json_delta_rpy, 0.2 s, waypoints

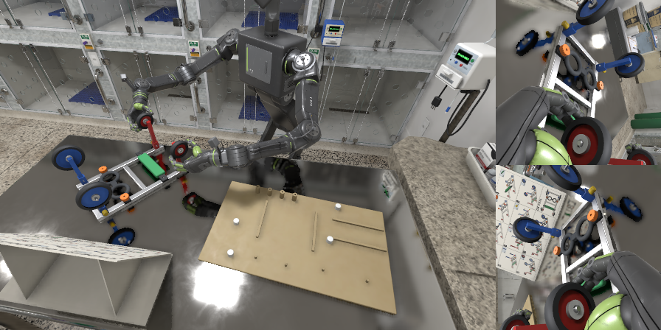R 641 -124 140, -1 100 -1, 87 0 -50, 63, tips 15 6 125, 24 85 126, 6 84 125, -10 43 56, -22 42 51. L 640 141 140, -1 -100 -1, -86 1 50, 63, tips 15 -8 124, 24 -86 125, 6 -85 125, -10 -43 56, -22 -42 51. Base. Camera 953 799 725, -51 -52 -69, -72 70 1

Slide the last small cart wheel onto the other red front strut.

{"right": {"position": {"x": -0.1, "y": 5.2, "z": 0.2}, "rotation": {"roll": -0.2, "pitch": -0.4, "yaw": -0.5}, "grip": 0.50, "thumb": {"thumb_x": 0.1, "thumb_y": 18.9, "thumb_z": -1.0}, "index": {"index_x": -1.0, "index_y": -7.5, "index_z": -0.7}, "middle": {"middle_x": -0.1, "middle_y": -11.4, "middle_z": -1.9}, "ring": {"ring_x": -0.1, "ring_y": 0.3, "ring_z": -0.2}, "little": {"little_x": 0.4, "little_y": 0.0, "little_z": 0.0}}, "left": {"position": {"x": 0.2, "y": -5.8, "z": -0.3}, "rotation": {"roll": 0.0, "pitch": 0.0, "yaw": 0.3}, "grip": 0.50, "thumb": {"thumb_x": 1.2, "thumb_y": -23.1, "thumb_z": -2.1}, "index": {"index_x": -1.0, "index_y": 11.4, "index_z": -0.7}, "middle": {"middle_x": 0.0, "middle_y": 11.3, "middle_z": -1.7}, "ring": {"ring_x": -0.1, "ring_y": -0.2, "ring_z": 0.0}, "little": {"little_x": 0.3, "little_y": 0.0, "little_z": -0.1}}, "base": {"forward": 0.1, "left": 0.1, "turn_left": 0.0}}
